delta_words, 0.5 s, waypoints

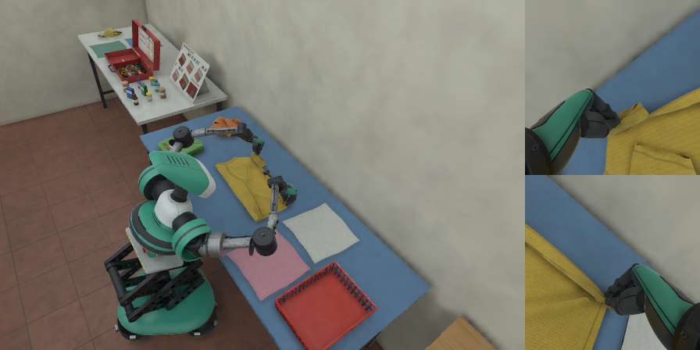R 224 1343 1191, 0 100 -2, 82 1 57, 0, tips 15 40 125, 22 51 126, 4 49 126, -13 47 121, -28 49 110. L 62 1281 1479, -1 100 0, -82 -1 -57, 0, tips 13 -48 122, 21 -47 125, 4 -50 125, -12 -47 121, -27 -49 109. Base. Camera 1395, 5 70 71, 100 -7 0

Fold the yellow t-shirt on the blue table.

R left 5 near 3 tipaway 0t506540477i497475487m501488492r500500500l501501500 L left 11 up 1 near 8 tipaway 0t507467479i498520489m501511495r500500500l500500500 B500500500
